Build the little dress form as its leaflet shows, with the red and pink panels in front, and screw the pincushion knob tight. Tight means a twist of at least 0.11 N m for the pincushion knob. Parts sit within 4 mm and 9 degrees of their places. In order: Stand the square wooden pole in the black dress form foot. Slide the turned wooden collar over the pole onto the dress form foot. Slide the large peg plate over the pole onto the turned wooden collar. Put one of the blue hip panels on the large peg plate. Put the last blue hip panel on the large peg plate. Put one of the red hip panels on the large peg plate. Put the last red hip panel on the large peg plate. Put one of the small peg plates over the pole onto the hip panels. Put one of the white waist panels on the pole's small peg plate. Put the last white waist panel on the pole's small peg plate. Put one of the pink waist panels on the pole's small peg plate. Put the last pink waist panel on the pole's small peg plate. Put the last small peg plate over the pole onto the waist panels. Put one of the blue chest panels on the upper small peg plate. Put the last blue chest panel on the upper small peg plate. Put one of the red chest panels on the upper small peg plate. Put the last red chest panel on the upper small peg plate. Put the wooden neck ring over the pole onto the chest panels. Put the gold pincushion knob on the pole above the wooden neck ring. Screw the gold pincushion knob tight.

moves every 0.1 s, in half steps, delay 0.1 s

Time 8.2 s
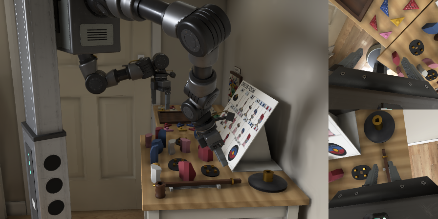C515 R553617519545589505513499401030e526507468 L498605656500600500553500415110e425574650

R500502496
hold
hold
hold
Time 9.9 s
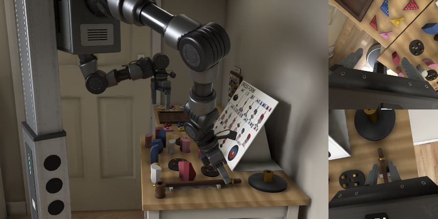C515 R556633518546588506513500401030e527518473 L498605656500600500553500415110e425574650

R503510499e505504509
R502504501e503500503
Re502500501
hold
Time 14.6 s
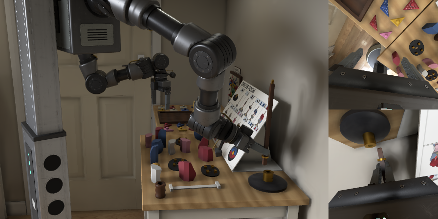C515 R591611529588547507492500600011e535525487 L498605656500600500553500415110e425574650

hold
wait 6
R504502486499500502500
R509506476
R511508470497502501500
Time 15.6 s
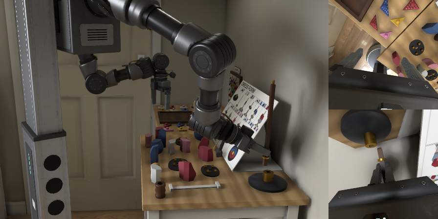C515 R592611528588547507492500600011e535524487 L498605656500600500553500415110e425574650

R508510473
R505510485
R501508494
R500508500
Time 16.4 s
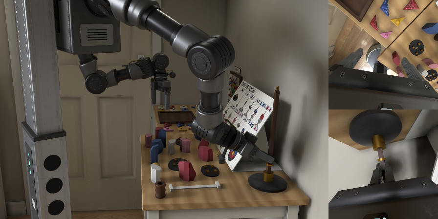C515 R593616523588548506493501600011e534526486 L498605656500600500553500415110e425574650

hold
hold
hold
R498510499
R497522501
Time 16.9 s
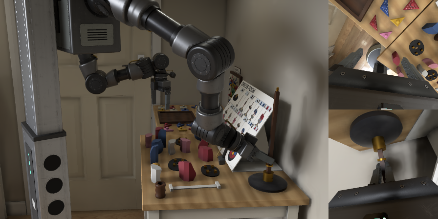C515 R593616523588548506493501600011e534526487 L498605656500600500553500415110e425574650

R497526501
R500522500
R500518500
R500514500
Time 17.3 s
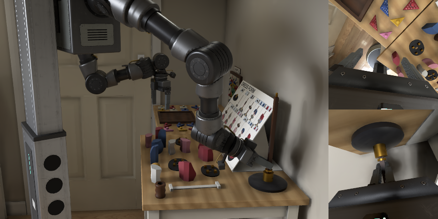C515 R593621523588547506493501600011e533530489 L498605656500600500553500415110e425574650

R498508499
hold
hold
R498502499
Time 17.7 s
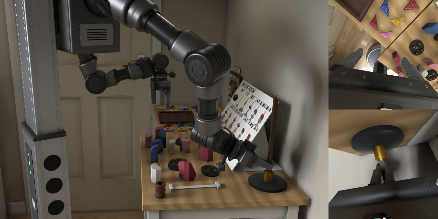C515 R593622523588547506493501600011e532531490 L498605656500600500553500415110e425574650

R498500499
hold
hold
R498500499499500502514
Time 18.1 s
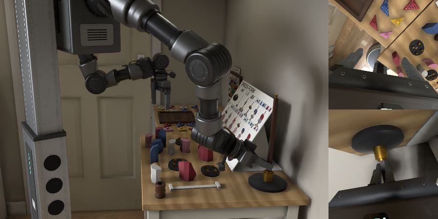C515 R593622523588547506493501600011e533531490 L498605656500600500553500415110e425574650

R500500500499500502510
hold
hold
hold
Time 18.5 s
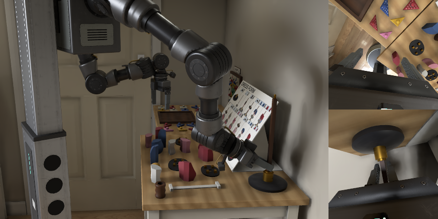C515 R593622523588548506493501600021e533531489 L498605656500600500553500415110e425574650

hold
hold
hold
hold
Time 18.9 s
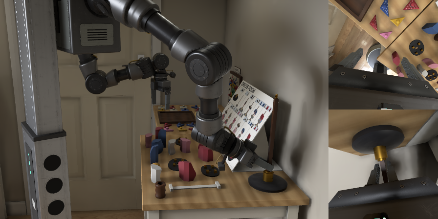C515 R593622523588548506493501600021e533530489 L498605656500600500553500415110e425574650

hold
R483492499500502500531
R462482496504502502500
R433478487516506509500
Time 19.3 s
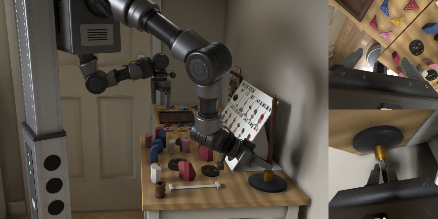C515 R591621523587548505494501600021e533530489 L498605656500600500553500415110e425574650

R409480478531512519500
R398490469548520531500
R395498465561524539500
R394502463565528545500
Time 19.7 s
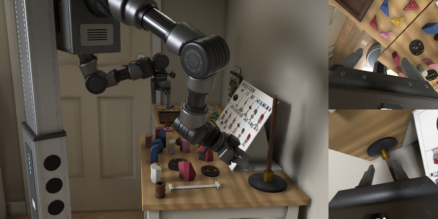C515 R573618518580560510505476597052e529524479 L498605656500600500553500415110e425574650

R391504463566530548500
R390504463564534551500
R390504463561536554500
R391502463556538556500
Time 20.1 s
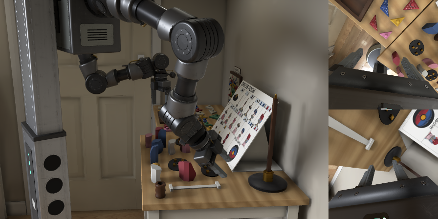C515 R551618511561575525539444573052e522513466 L498605656500600500553500415110e425574650

R390502463553538557500
R389502464552538559500
R390500463549538562500
R389500460543540564500
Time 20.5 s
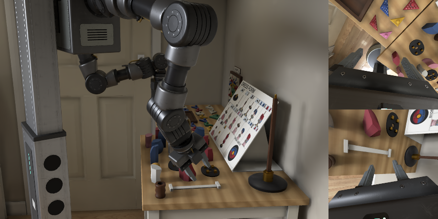C515 R530619504539582541576446536052e517504459 L498605656500600500553500415110e425574650

R390502463540540567500
R399508465533538563500
R412512471526532558500
R433512478519524544500
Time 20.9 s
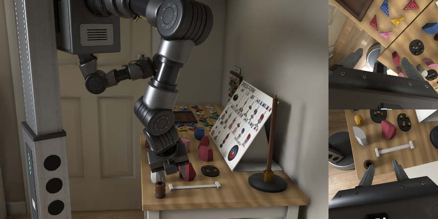C515 R506620496513581557599485498052e514503456 L498605656500600500553500415110e425574650

R457508485514514528500
R476504491506508516500
R488502497503504508500
R496502500
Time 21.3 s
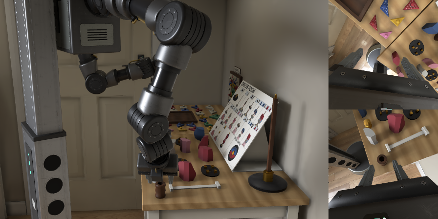C515 R500621494507579561600499490052e513505457 L498605656500600500553500415110e425574650

hold
R500500500
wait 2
R499510511
R501522522
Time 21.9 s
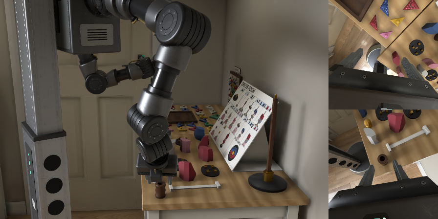C515 R500621494506579561600500490052e513506457 L498605656500600500553500415110e425574650

R502532529
R502534529
R502530525
R501520516
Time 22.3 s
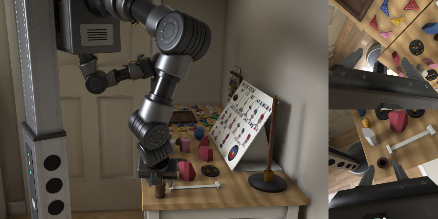C515 R500627499506578562600500490052e513512459 L498605656500600500553500415110e425574650

R500510509
hold
hold
hold
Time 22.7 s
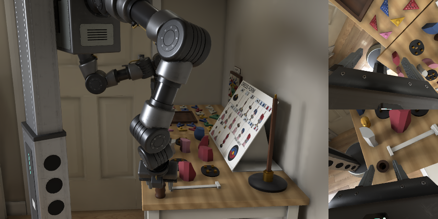C515 R500630501506579561600500490052e514514460 L498605656500600500553500415110e425574650

R500500500499500502475
hold
hold
hold
hold
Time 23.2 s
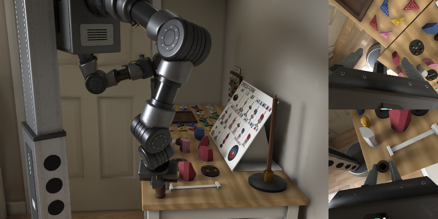C515 R500630501506579561600501490032e514514460 L498605656500600500553500415110e425574650

hold
R500500500500500500493
R500500500500500500504
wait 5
R500480500
R504458502
R528432506500502500500
R552418515501504498500
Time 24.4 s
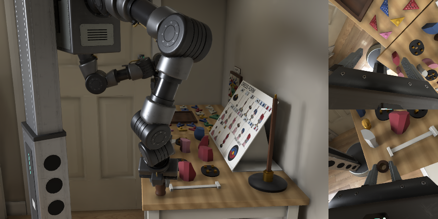C515 R501626501506579561599501490032e514510459 L498605656500600500553500415110e425574650

R575412519500504500500
R580416521500504500500
R585416521502504501500
R585416521502506501500
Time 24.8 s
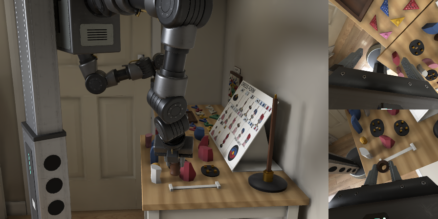C515 R514609504508579560599500487032e512491454 L498605656500600500553500415110e425574650

R587414522500506500500
R586416524500504500500
R586418524500504500500
R587418522500506500500
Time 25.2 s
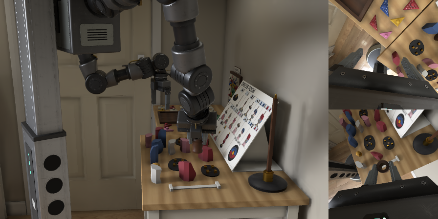C515 R533590509510579560599500483032e506475451 L498605656500600500553500415110e425574650

R587416522500506500500
R587416522500504500500
R587416522500504500500
R587416522500506500500
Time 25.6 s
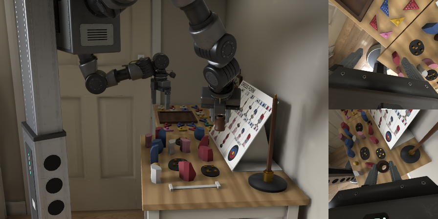C515 R549575513512579560598500480032e504471450 L498605656500600500553500415110e425574650

R587416522501506498500
R587416522501504498500
R590420524500504500500
R594428525500506500500
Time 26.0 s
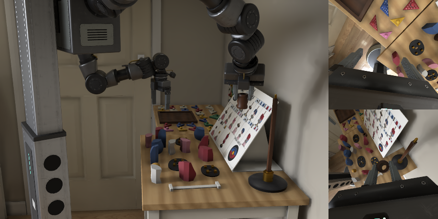C515 R568556517515579560597500476032e507472452 L498605656500600500553500415110e425574650

R596450526500506500500
R592474525500504500500
R570494519500504500500
R549502514
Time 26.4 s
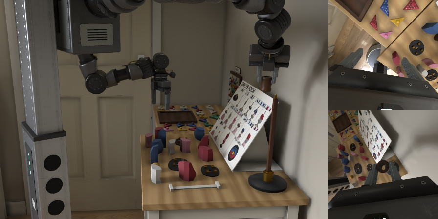C515 R585547522516579559596500473032e516481456 L498605656500600500553500415110e425574650

R525502507
R511500505
hold
hold
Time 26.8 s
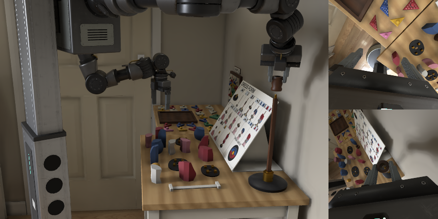C515 R592548524517579559596500472032e522488460 L498605656500600500553500415110e425574650

hold
hold
R500500500
hold
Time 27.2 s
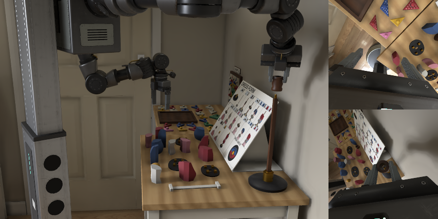C515 R592548524517579559596500472032e522488460 L498605656500600500553500415110e425574650

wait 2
R499506502
R498514504
R498518504
R499516502
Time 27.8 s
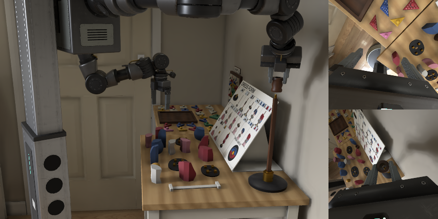C515 R592550524517579559596500472032e522488461 L498605656500600500553500415110e425574650

R500518500
R500518500
R500516500
R498514499
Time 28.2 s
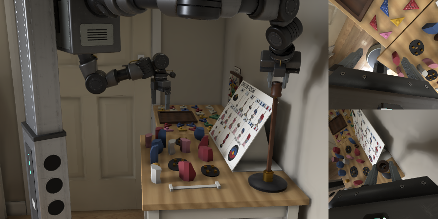C515 R592553524517579559596500472032e522489461 L498605656500600500553500415110e425574650

R498512499
R500510500
hold
R499502502
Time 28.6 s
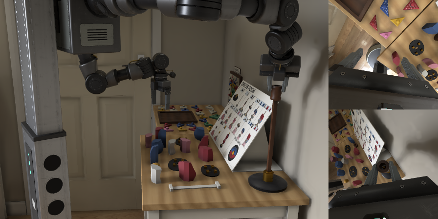C515 R592556524517579559596500472032e522489461 L498605656500600500553500415110e425574650

hold
hold
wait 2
R500516500
R500538500
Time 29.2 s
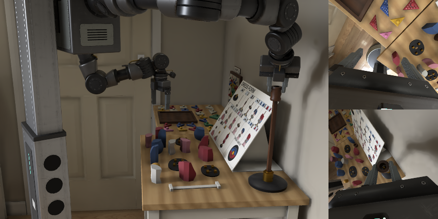C515 R592556524517579559596500472032e522490461 L498605656500600500553500415110e425574650

R500570500
R500592500
R500606500
R500606500
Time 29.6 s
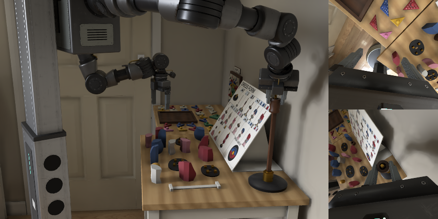C515 R592568524517579559596500472032e524494462 L498605656500600500553500415110e425574650

R498606499e512546521
R498606499
R500604500
R499606502
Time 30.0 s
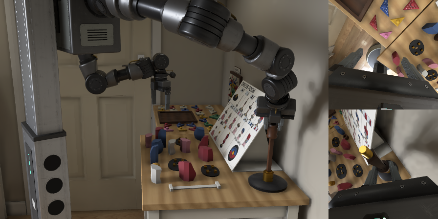C515 R592590524517579559596500472032e526504467 L498605656500600500553500415110e425574650

R500600500
R500590500
R498566499
R497544501
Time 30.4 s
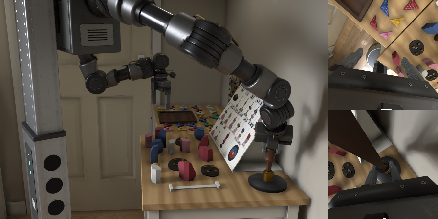C515 R592610524517579559596500472032e528517474 L498605656500600500553500415110e425574650

R500524500
R500516500
R500508500
hold
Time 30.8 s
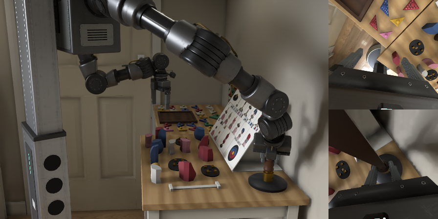C515 R592617524517579559596500472032e529522478 L498605656500600500553500415110e425574650

hold
R500502500500500500515
R500502500500500500510
hold
hold
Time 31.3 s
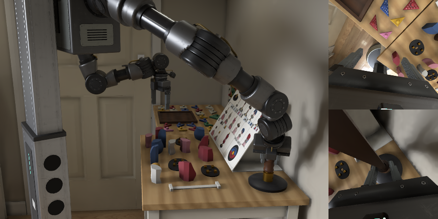C515 R592618524517579559596500472042e529523478 L498605656500600500553500415110e425574650

hold
hold
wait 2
R498486490500500500514
R492470479
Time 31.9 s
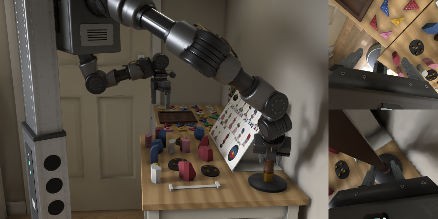C515 R592618524517579559596500472042e529523478 L498605656500600500553500415110e425574650

R477454463
R456450458497498501500
R426472469495496502500
R402502493493496501500
